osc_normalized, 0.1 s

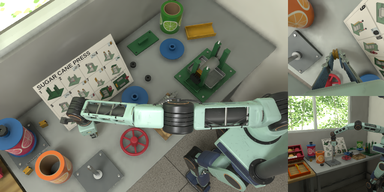R 473 506 851, 0 0 -100, 93 -37 0, 19. Base. Camera 73 539 1982, 32 -25 -91, -64 -77 -1

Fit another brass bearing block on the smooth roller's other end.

[-0.019, -0.142, 0.051, 0.004, -0.003, -0.055, 0.85, 0.000, 0.000, 0.000]
